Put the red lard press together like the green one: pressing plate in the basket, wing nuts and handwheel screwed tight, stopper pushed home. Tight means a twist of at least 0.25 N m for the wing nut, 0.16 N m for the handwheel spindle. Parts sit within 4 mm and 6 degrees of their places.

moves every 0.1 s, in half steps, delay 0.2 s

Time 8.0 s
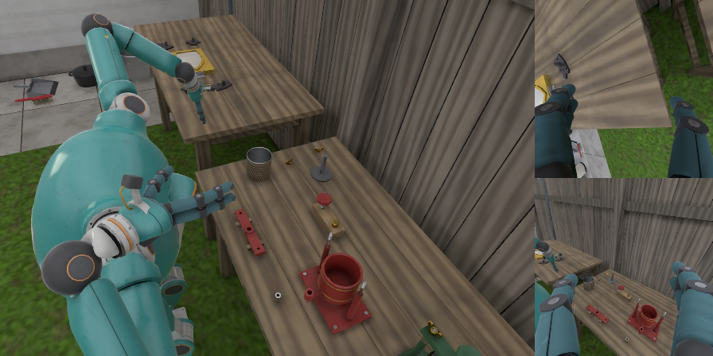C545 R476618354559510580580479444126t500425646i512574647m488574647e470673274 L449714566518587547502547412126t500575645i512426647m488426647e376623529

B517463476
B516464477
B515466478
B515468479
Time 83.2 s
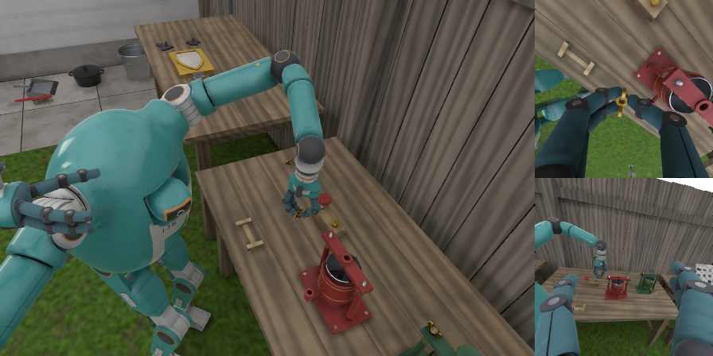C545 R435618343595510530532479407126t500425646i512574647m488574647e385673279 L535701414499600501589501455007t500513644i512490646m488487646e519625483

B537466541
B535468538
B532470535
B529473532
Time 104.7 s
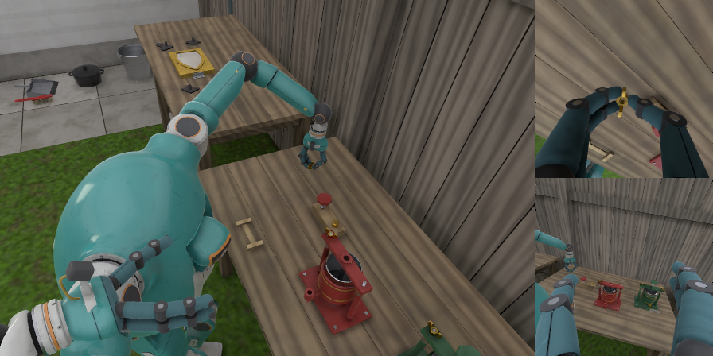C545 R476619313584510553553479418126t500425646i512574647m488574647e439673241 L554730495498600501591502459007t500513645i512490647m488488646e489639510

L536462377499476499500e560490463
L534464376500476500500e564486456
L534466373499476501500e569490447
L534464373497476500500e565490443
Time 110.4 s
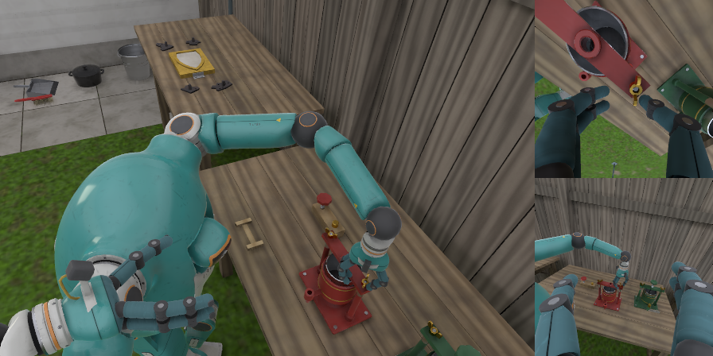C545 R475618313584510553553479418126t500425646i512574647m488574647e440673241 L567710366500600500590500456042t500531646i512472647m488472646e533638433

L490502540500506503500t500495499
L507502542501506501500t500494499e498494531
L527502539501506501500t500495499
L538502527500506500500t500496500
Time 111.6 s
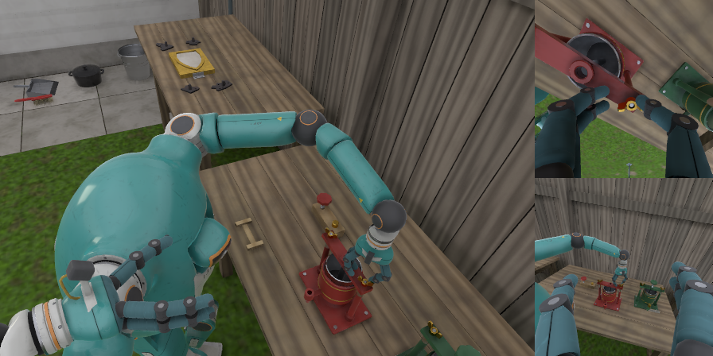C545 R476618313584510553553479418126t500425646i512574647m488574647e440673241 L573710370499600500582501443037t500526645i512472647m488472646e533640433

L462500505500508500500
L467500521499508501500
L481500535499506501500t500496499
L496502540500506500500t500494499
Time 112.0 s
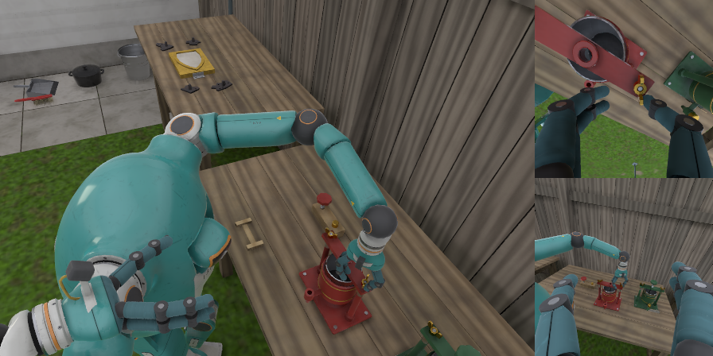C545 R476618313584510553553479418126t500425646i512574647m488574647e440673241 L565710368500600500579500439046t500535646i512472647m488472646e533637436

L514502541501506499500t500493499
L531504540503506500500t500492499
L542504526501504501500
L545502507500504500500
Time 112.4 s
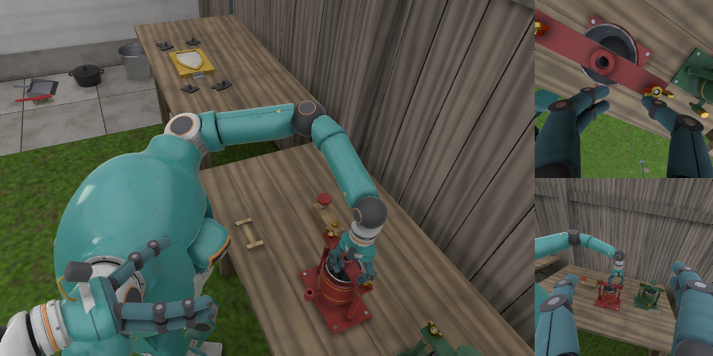C545 R475618313585510553553479418126t500425646i512574647m488574647e439673241 L565710375500600499575500434042t500531646i512472647m488472646e533637442

L538502486500504500500
L527502471500506500500t500503501
L512502464500506500500t500504501
L496502463500506500500t500506501
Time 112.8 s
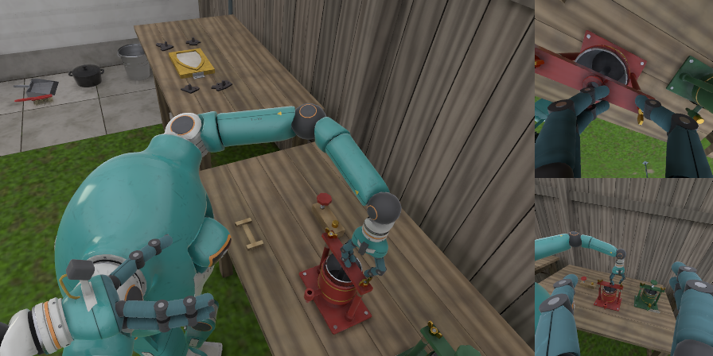C545 R475618313584510553553479418126t500425646i512574647m488574647e440673241 L573710375499600499573500431035t500524644i512472647m488472646e534640437

L479500469500506500500t500506501
L467500477500508500500t500506501
L460500493500508500500
L462500511500508500500
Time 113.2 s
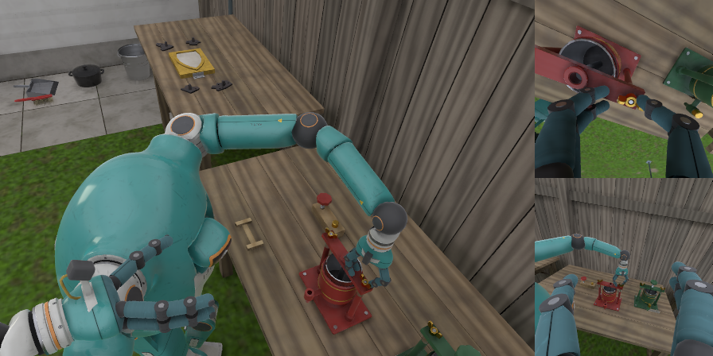C545 R476618313584510553553479418126t500425646i512574647m488574647e440673241 L571711369499600500570500428040t500529645i512472647m488472646e534640433

L472500526500508500500
L486500536500508500500t500497499
L501500540500506500500t500494499e497490533
L518500539500506500500t500493499
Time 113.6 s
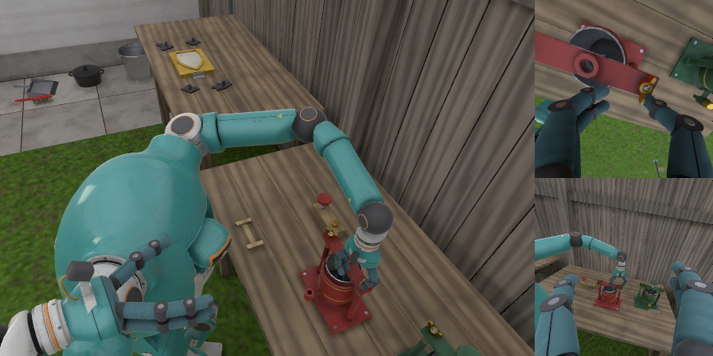C545 R475618313584510553553479418126t500425646i512574647m488574647e440673241 L565711372500600499565500424046t500535646i512472647m488472646e533638439

L538502533501504501500t500493499
L546504518501504501500t500495499
L542504499501504499500
L535502481501506499500
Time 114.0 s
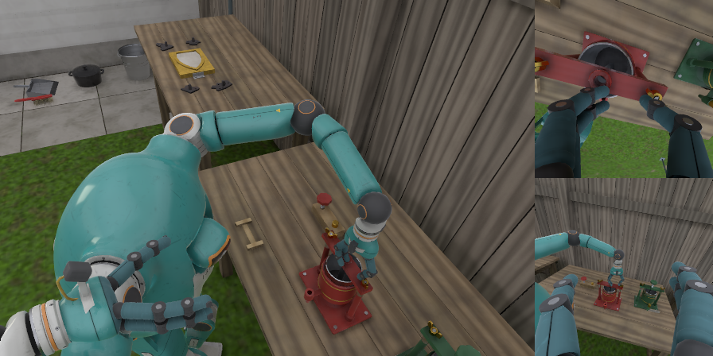C545 R475618313584510553553479418126t500425646i512574647m488574647e440673241 L569710378499600499561500421038t500527645i512472647m488472646e533639442

L522502468500506500500t500503501
L506502462500506500500t500504501
L489500465500506500500t500505502
L476500470500506500500t500506502
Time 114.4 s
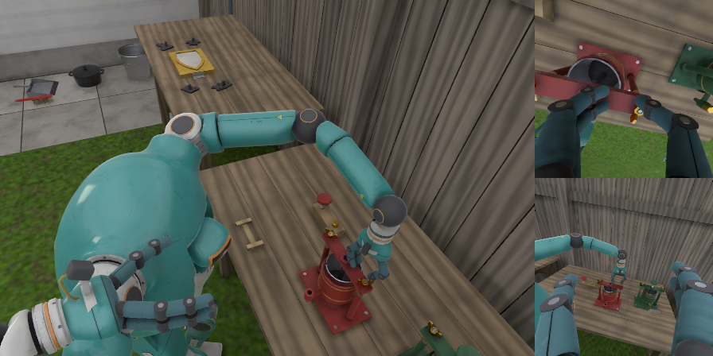C545 R475618313584510553553479418126t500425646i512574647m488574647e440673241 L575711375499600500558500418035t500524644i512472647m488472646e534641436

L464500483500508500500
L459500497500508500500t500504501
L465500517500508500500
L475500529500508500500t500499499
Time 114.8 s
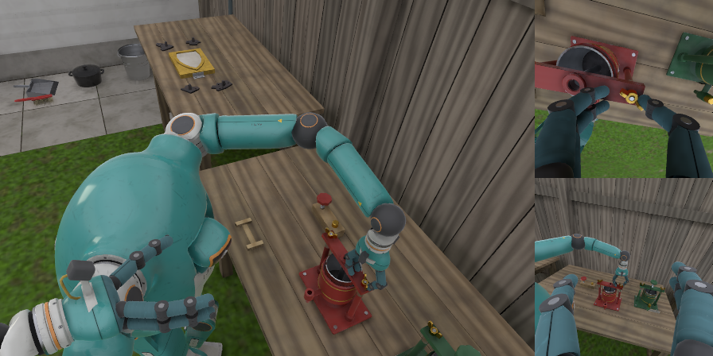C545 R476618313584510553553479418126t500425646i512574647m488574647e440673241 L571711369499600500554500416041t500530646i512472647m488472646e534641433

L491500538499506501500t500497499
L507500539499506501500t500495498
L524502536500506500500t500493498
L542504528501504499500t500493499
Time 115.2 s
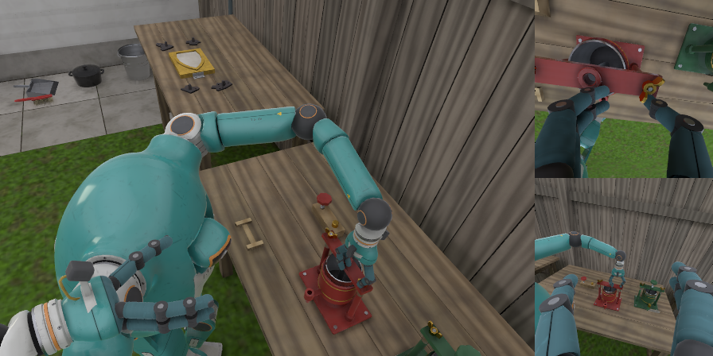C545 R475618313585510553553479418126t500425646i512574647m488574647e439673241 L566711374499600499549500413046t500535647i512472647m488472646e533639440

L548504513501504499500t500495499
L542502493500504500500
L529502475500506500500
L517502464500506500500t500503501
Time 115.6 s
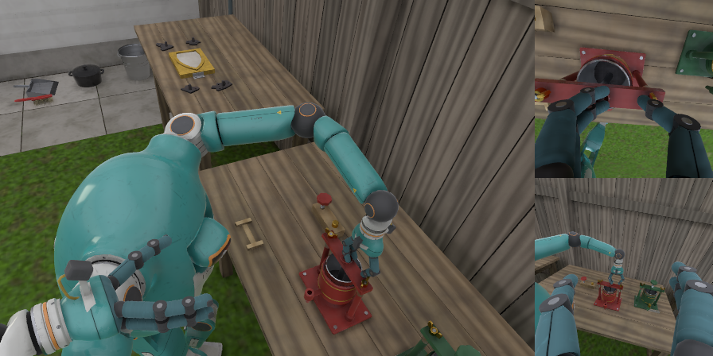C545 R475618313584510553553479418126t500425646i512574647m488574647e440673241 L572711379499600499544500410037t500526645i512472647m488472646e534640442

L499502463501506499500t500504502
L486502468501506499500t500506502
L487500479500504500500t500506502
L491500489t500505501
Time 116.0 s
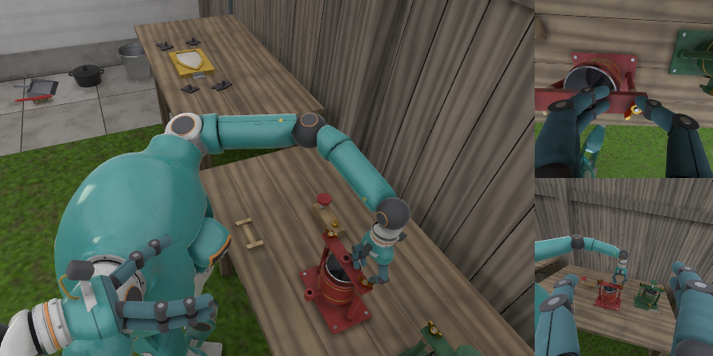C545 R476618313584510553553479418126t500425646i512574647m488574647e440673241 L576711373499600499541500409035t500525644i512472647m488472646e534642434

Lt500505501
hold
hold
L498504496500492500500t500497500i500504500m500504500
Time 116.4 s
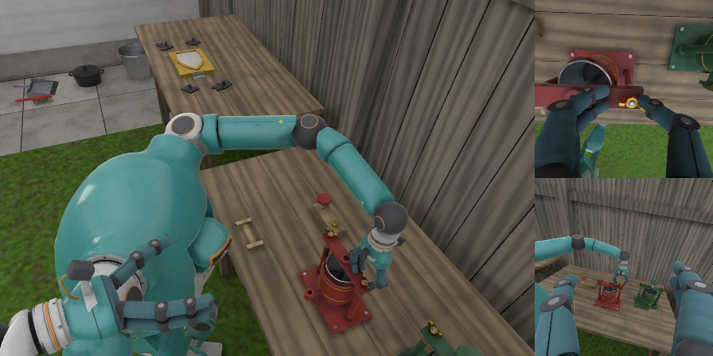C545 R476618313584510553553479418126t500425646i512574647m488574647e440673241 L574711371500600500539500408040t500529646i512472647m488472646e534642433

L498506493500482500500t500488500i500512500m500511500
L500506492500480500500t500498499i500501500m500501500
L501504493500486500500t500494498i500504499m500503499
L501502496501492501500t500492498i500504499m500504499
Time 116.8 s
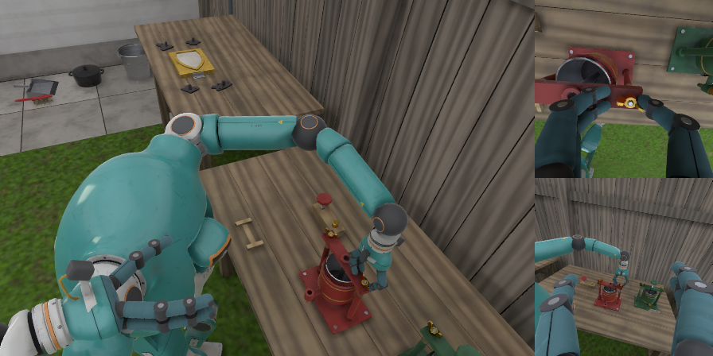C545 R475618313585510553553479418126t500425646i512574647m488574647e440673241 L574712370500600499547500412030t500525646i512478647m488477646e534643432

L501500496i500506499m500506499
L503500494500500500500t500494499
L503500494
L501500496
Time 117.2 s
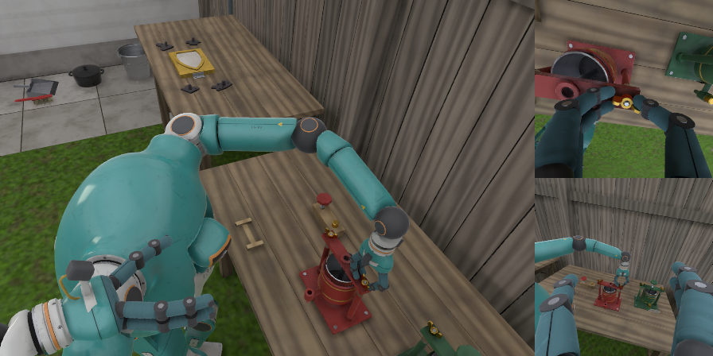C545 R475618313585510553553479418126t500425646i512574647m488574647e440673241 L574712369499600500552500414022t500520645i512481646m488480646e534643430

L501500496500506500500t500499500
L501500496500534500500m500500501
L500500494500564500500
L498500496499580499500
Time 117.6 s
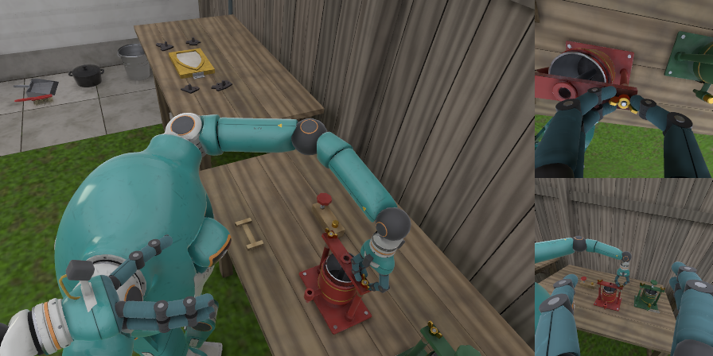C545 R475618313584510553553479418126t500425646i512574647m488574647e440673241 L575713368499600500547500412018t500517644i512482646m488483645e534644429

L498500496499584499500i500501500m500501500
L498500496500582500500t500499500
L497500494500582500500i500502500m500502499
L496500496500584500500t500498500i500502500
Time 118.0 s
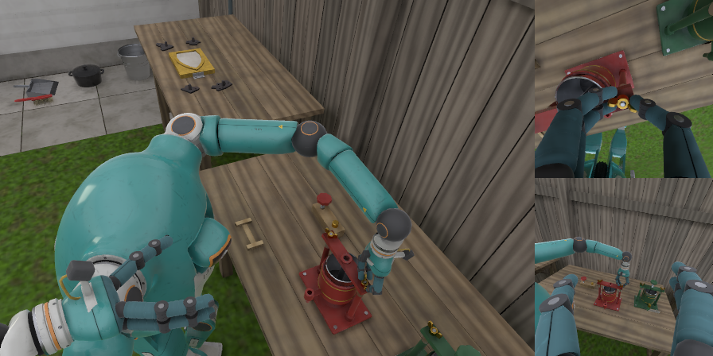C545 R476618313584510553553479418126t500425646i512574647m488574647e440673241 L575712367500600499499499400017t500517644i512483646m488482646e534645429

L496500496500584500500t500497500i500503500m500503499
L497500497500584500500m500504499
L496500499499584499500t500497499
L496500499499584499500t500497499i500502500m500505499
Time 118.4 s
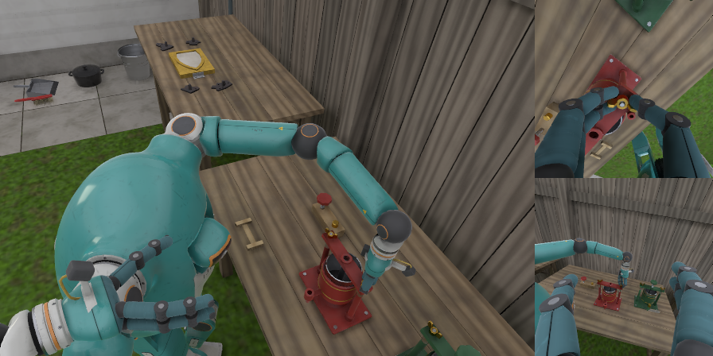C545 R476618313585510553553479418126t500425646i512574647m488574647e440673241 L575713366499600500442499419015t500516644i512485646m488482646e534647428

L496500499500584500500
L496500499500584500500e500496500
L497500500499580499500
L497500500499552499500
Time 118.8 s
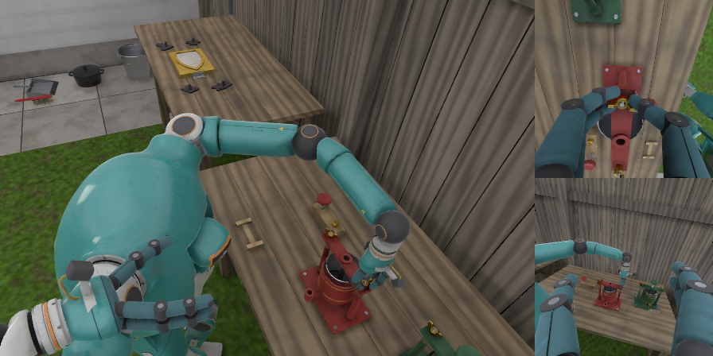C545 R475618313584510553553479418126t500425646i512574647m488574647e440673241 L574712366499600500406499466014t500516645i512487646m488482646e534648428

L500500500500522500500t500498499i500499500m500504499
Lt500499500
Li500498500m500503499
Lt500499500
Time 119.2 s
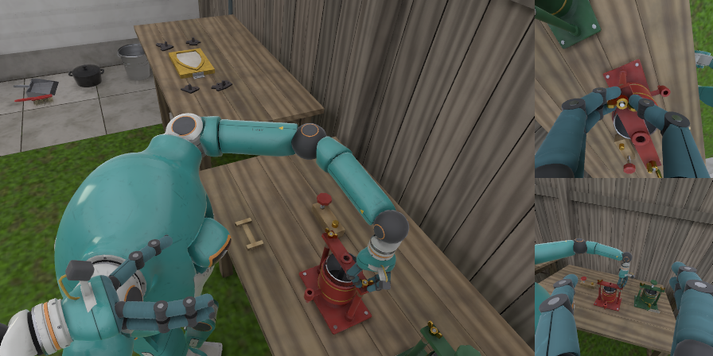C545 R475618313584510553553479418126t500425646i512574647m488574647e440673241 L573712366499600500400499501014t500516645i512488646m488482646e534647429

L500498500t500505500i500493501m500497500
L500496500t500516501i500482502m500486501
L499494499t500523501i500476501m500478500
L499490499t500525501i500479500m500476500
L499480499t500525500m500473500
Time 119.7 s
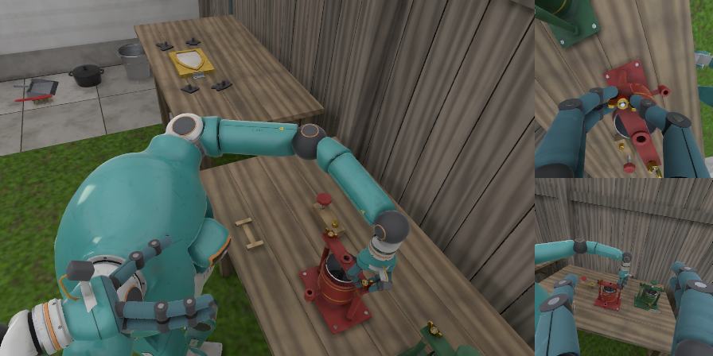C545 R476618313584510553553479418126t500425646i512574647m488574647e440673241 L574712366499600500400499501022t500519644i512477647m488482646e534647429

L500476503499502499500t500509499m500486499
L505460518495496490500t500501500m500497500
L511448538491488480500m500502500
L515460566483480468500
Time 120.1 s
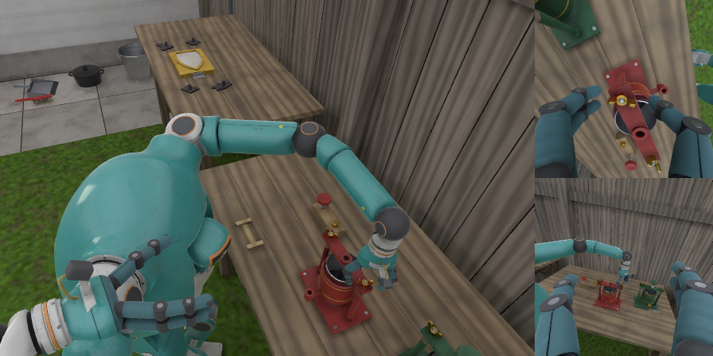C545 R475618313585510553553479418126t500425646i512574647m488574647e440673241 L573709366499600499400500503068t500544645i512461647m488458646e534645429

L514482587479474461500
L510500606476466458500
L508512620475460454500
L500524629478458460500
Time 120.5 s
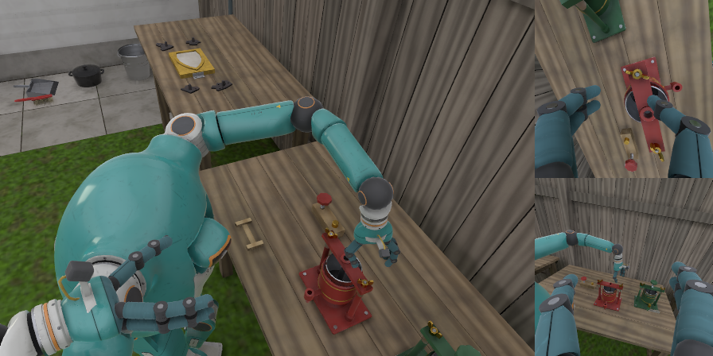C545 R475618313584510553553479418126t500425646i512574647m488574647e440673241 L577701378522597490403521488065t500542646i512460647m488459646e532638452

L495530630482458475500
L493534630487458488500
L490540628490458496500
L483544626492458503500e444506565
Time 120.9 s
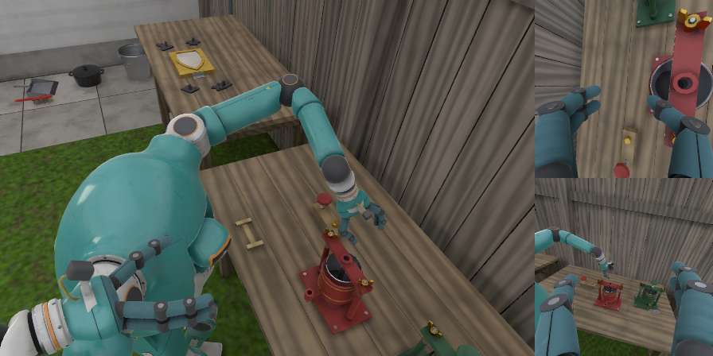C545 R475618313584510553553479418126t500425646i512574647m488574647e440673241 L579705405551585486420541456065t500542646i512460647m488459646e521640481

L478544625493458510500
L473544623494458521500
L470546620493458537500
L467550617492460550500
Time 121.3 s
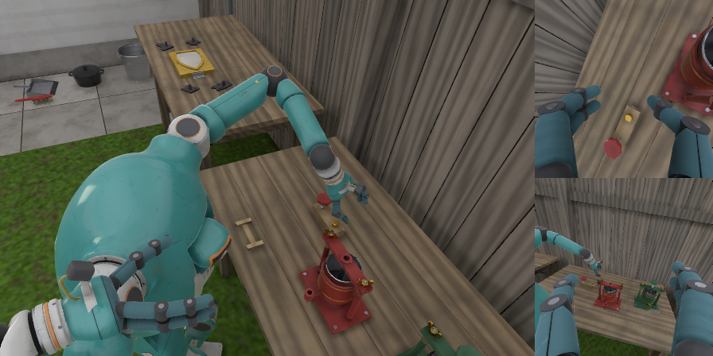C545 R475618313584510553553479418126t500425646i512574647m488574647e440673241 L575715436551586498440534428065t500542646i512460647m488459646e506642499

L464550611490460557500
L463544594490466554500
L470536570490474543500
L479532543492484529500
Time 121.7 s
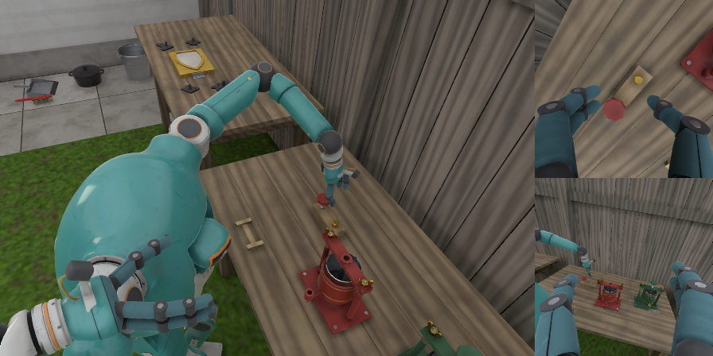C545 R475618313585510553553479418126t500425646i512574647m488574647e440673241 L567726461516599503457510410065t500542646i512460647m488459646e502644503

L489530517
L497522503
hold
L500502500
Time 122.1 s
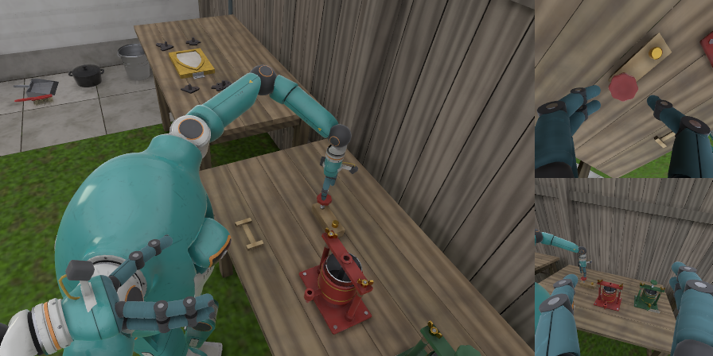C545 R475618313585510553553479418126t500425646i512574647m488574647e440673241 L563732469499600500465499406065t500542646i512460647m488459646e503647503

hold
hold
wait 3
L501510499e504496496
L501524499501500501500
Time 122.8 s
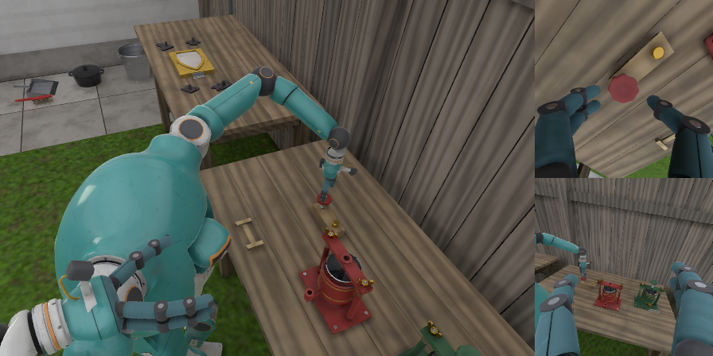C545 R475618313585510553553479418126t500425646i512574647m488574647e440673241 L563733469499600500465500406065t500542646i512460647m488459646e503647503

L501536499
L499544501
L500536500
L500526500
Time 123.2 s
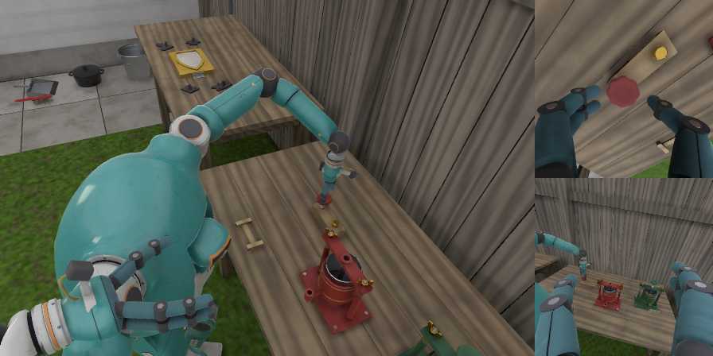C545 R476618313584510553553479418126t500425646i512574647m488574647e440673241 L563739469498600501465500407065t500542646i512460647m488459646e505649501

L500514500
hold
hold
Lt500496500i500504500m500504501
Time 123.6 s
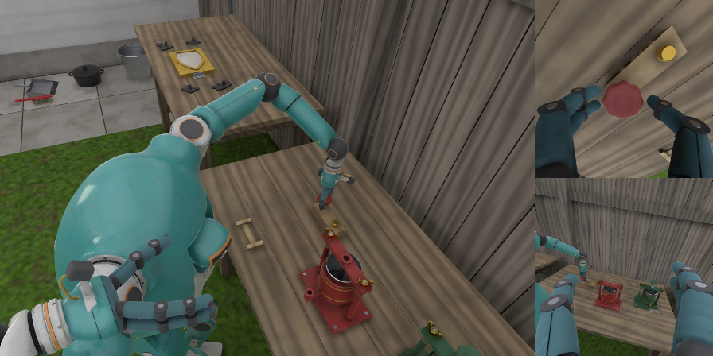C545 R475618313585510553553479418126t500425646i512574647m488574647e440673241 L563744469499600501465500406065t500542646i512460647m488459646e506651501

Lt500495500i500505500m500505501
Lt500495500i500505500m500505500
Lt500495500i500505500m500505500
Lt500495500i500505500m500505500
Lt500495500i500505500m500505500
Lt500495500i500505500m500505500
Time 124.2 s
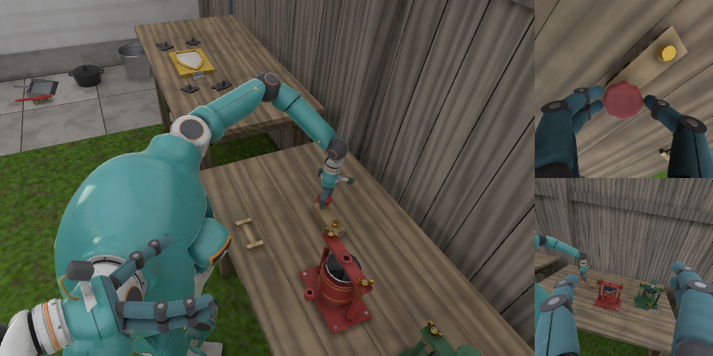C545 R475618313584510553553479418126t500425646i512574647m488574647e440673241 L563744469499600501465500407053t500536646i512465647m488465647e506651501

Lt500499500i500501500m500501500
Lt500491498i500506499m500506499
Lt500483495i500512497m500513497
L500498500t500477493i500517496m500517496
L500486500i500517496m500517496
L500468500t500478494i500518496m500519496
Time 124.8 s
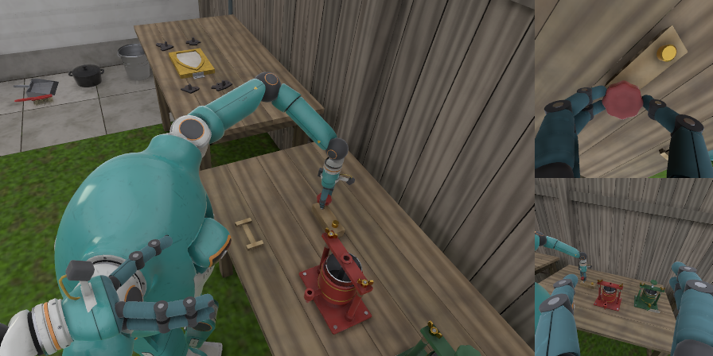C545 R476618313584510553553479418126t500425646i512574647m488574647e440673241 L563744469498600501465500407046t500532645i512469646m488468647e506651501

L501448499
L503432497
L508414486t500478493
L515402470
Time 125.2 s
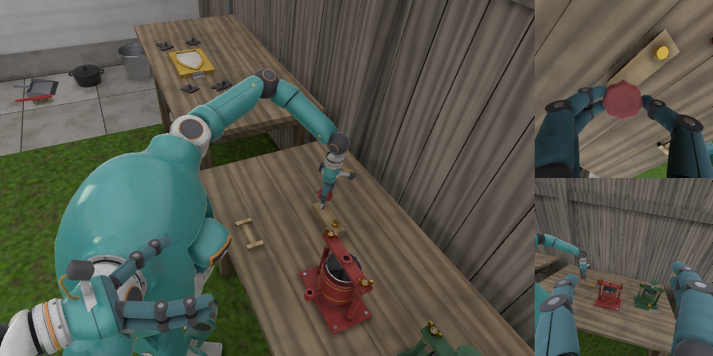C545 R475618313585510553553479418126t500425646i512574647m488574647e440673241 L563734469499600501465500407046t500532645i512469646m488469647e504647502

L527398445
L534404423e541470459
L537414406500498500500e549470448
L534422394
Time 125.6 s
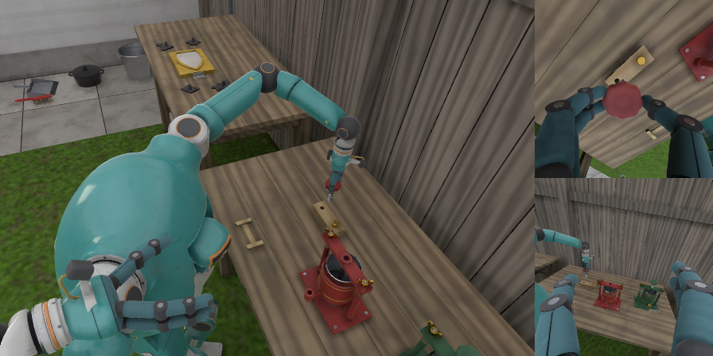C545 R475618313585510553553479418126t500425646i512574647m488574647e440673241 L567716460499600501465500407046t500532645i512469647m488469647e505642500

L526432387
L518442382
L510448378
L503452374
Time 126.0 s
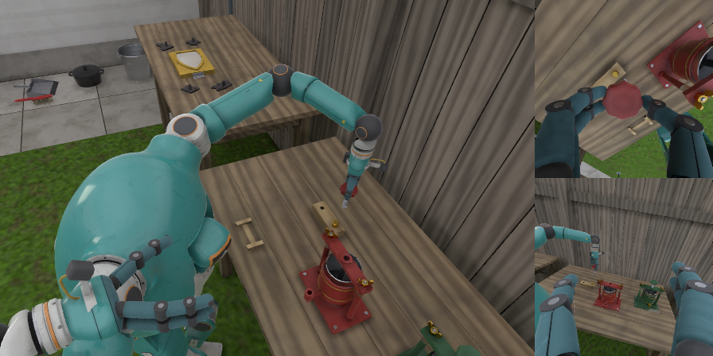C545 R476618313585510553553479418126t500425646i512574647m488574647e440673241 L574699434499600501465501406046t500532645i512469647m488468647e519636483

L493458373e537478417
L485464373e530476416
L475470378497500500500e525482421
L468476388e519486427
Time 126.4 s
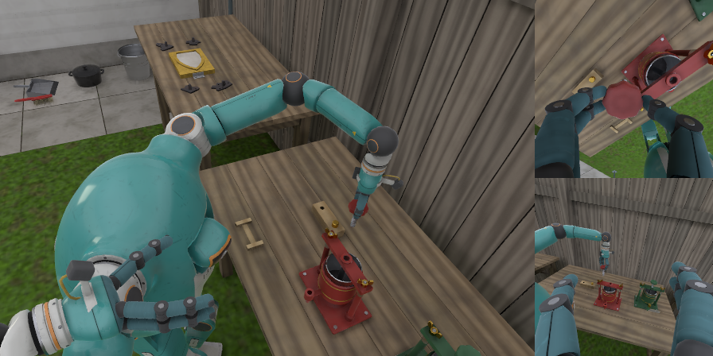C545 R476618313585510553553479418126t500425646i512574647m488574647e440673241 L572690407499600501465501406046t500532645i512469647m488468647e527632465

L471486415e512490443
L476496441e506494464
L485512472e505502483
L496520493
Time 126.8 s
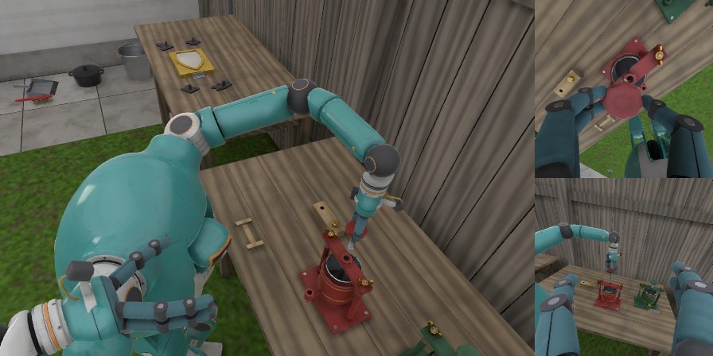C545 R475618313585510553553479418126t500425646i512574647m488574647e440673241 L566687387499600500466500406046t500532645i512469647m488469647e530629453

L501514501
hold
hold
hold
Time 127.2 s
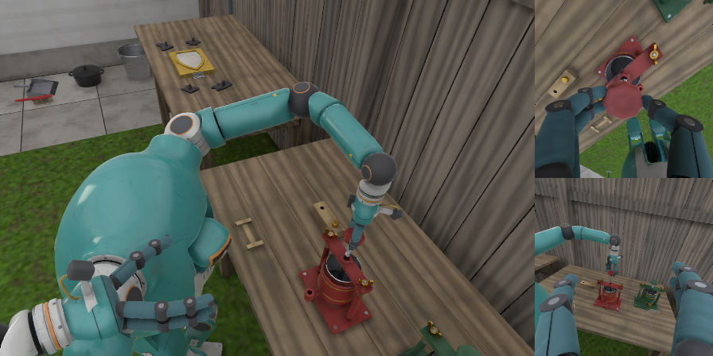C545 R476618313584510553553479418126t500425646i512574647m488574647e440673241 L565690387499600500465500406046t500532645i512469647m488469647e530631452

hold
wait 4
L500502497504498501500
L500508494
L501514496504500501500
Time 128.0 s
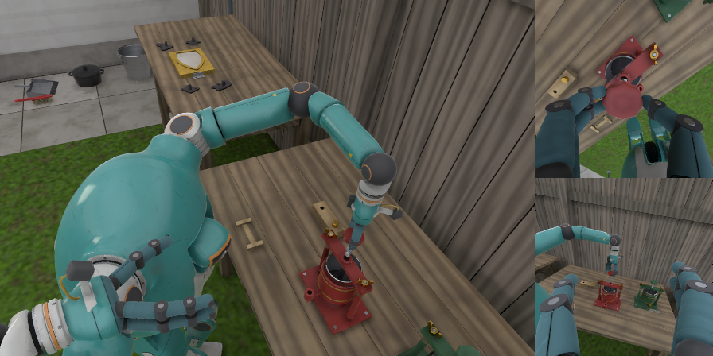C545 R475618313584510553553479418126t500425646i512574647m488574647e440673241 L565690387499600500466500406046t500532645i512469647m488469647e530631452

L500518500
L500518500
L500516500
L500516500
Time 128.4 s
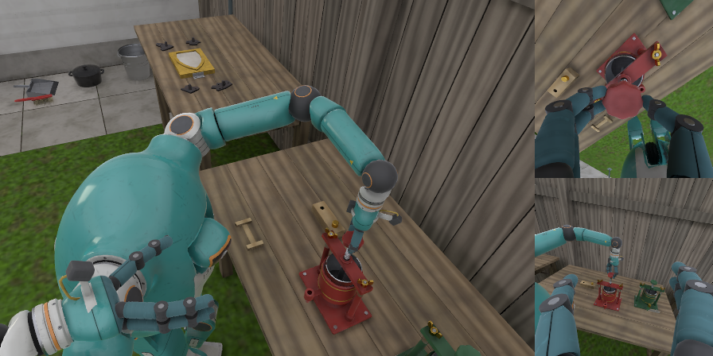C545 R476618313584510553553479418126t500425646i512574647m488574647e440673241 L565694386498600503466502406046t500532645i512469647m488469647e531632450

L500516500500508500500
L500510500499544501500
L497502500499584501500
L497500500499604501500
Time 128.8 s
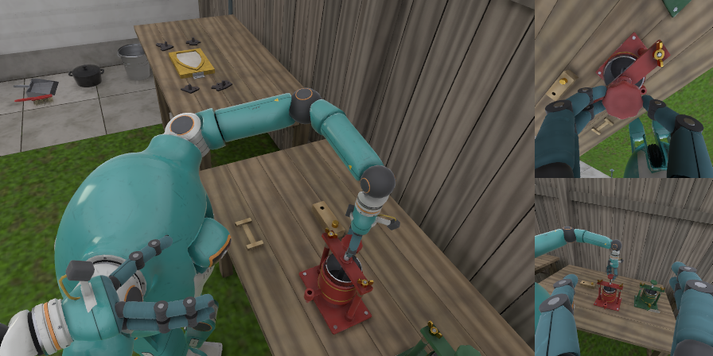C545 R475618313584510553553479418126t500425646i512574647m488574647e440673241 L565697386498600503460502408045t500532645i512469646m488468647e531634450

L499500501499608501500
L499500501499608501500e502506504
L499500501499600501500
L500500500499564501500
